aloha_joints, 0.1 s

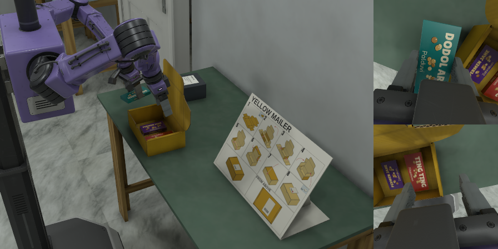R joints 128 29 44 123 -74 -59 100, 444 -112 206, 25 1 -97, 2 -100 0, 74. L joints 83 53 71 126 -96 -91 127, 416 180 116, 24 10 -97, 35 -94 -1, 54. Torso joints 788. Base. Camera 4 -1478 1091, 30 77 -56, 93 -37 -1
[1.455, 0.933, 1.247, 2.202, -1.678, -1.583, 2.220, 0.58, 2.238, 0.507, 0.765, 2.150, -1.292, -1.029, 1.747, 0.79, 0.788, 0.000, 0.000, 0.000]

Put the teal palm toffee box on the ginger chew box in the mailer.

[1.459, 0.713, 1.271, 2.126, -1.655, -1.566, 2.116, 0.57, 2.239, 0.511, 0.763, 2.153, -1.293, -1.027, 1.745, 0.79, 0.788, 0.000, 0.000, 0.000]
